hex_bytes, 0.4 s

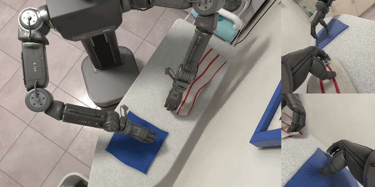R 29 1084 110, 42 91 -3, 82 -39 -40, 53, tips 13 6 104, 17 72 105, 4 72 105, -11 72 102, -23 74 92. L 133 1086 259, 2 100 2, 42 -3 91, 38, tips 13 -14 105, 18 -64 106, 4 -64 106, -11 -65 102, -23 -67 92. Camera 2003, -1 96 26, 100 1 0

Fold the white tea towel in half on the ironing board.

8018018008008008005798008008008008008008008008008008008008008008008228238D88228137E6882800800800800800800800800800800800800800800800
